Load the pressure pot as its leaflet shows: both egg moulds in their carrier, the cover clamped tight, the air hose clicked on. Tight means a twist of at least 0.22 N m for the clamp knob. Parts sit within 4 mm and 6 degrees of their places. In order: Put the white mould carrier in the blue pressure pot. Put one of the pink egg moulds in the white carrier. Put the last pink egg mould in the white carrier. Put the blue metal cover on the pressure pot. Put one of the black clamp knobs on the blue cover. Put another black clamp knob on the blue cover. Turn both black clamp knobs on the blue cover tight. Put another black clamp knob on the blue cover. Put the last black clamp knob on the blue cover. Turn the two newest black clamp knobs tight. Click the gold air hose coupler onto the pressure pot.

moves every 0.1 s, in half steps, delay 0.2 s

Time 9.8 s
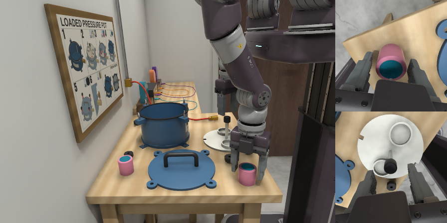C520 R553576444500600500584500555057e550448441 L551599380500600500418500557046e525477370

L500498502500500500490
L502498502500500500490
hold
hold
hold
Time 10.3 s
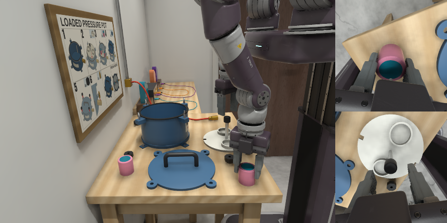C520 R553576444500600500584500555057e550448441 L551599380500600500418500557046e525477371

hold
hold
hold
L504498502
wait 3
R500520502498500500496
R500540502498500500488
R500542502
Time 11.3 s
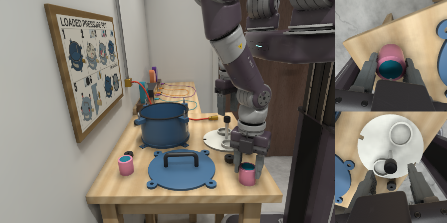C520 R552576444500600500584500555057e550450441 L551599380500600500418500557046e525477371

R500534500
R502522502
R504510502500500500500
hold
hold
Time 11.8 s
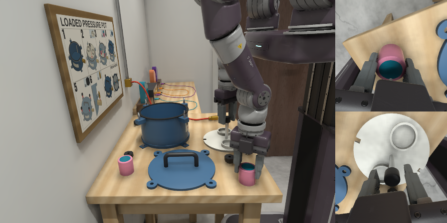C520 R552585444500600500584500555045e548459439 L551599380500600500418500557046e525477371

R500498502500500500460
R500498502500500500460
R502498502500500500464
hold
hold
